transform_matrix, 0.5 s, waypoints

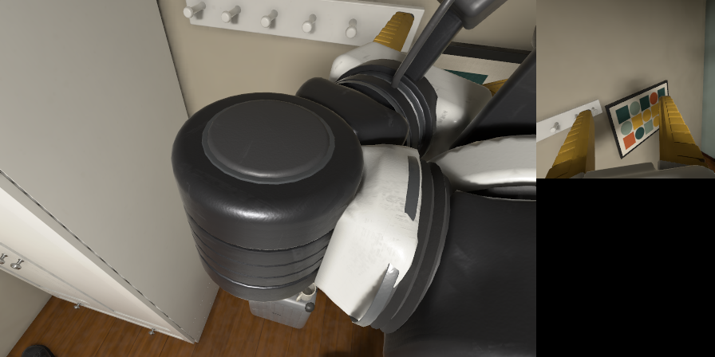R 396 -6 1882, 24 -97 -7, -97 -24 -1, 111. Camera 271 281 2002, 55 -32 -77, -49 -87 1
matrix: 0.002 -0.971 0.239 0.396 -0.071 -0.238 -0.969 -0.006 0.997 -0.015 -0.070 1.882; gripper: 0.111

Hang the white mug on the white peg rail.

matrix: -0.001 -0.935 0.356 0.405 -0.050 -0.355 -0.933 -0.004 0.999 -0.019 -0.046 1.867
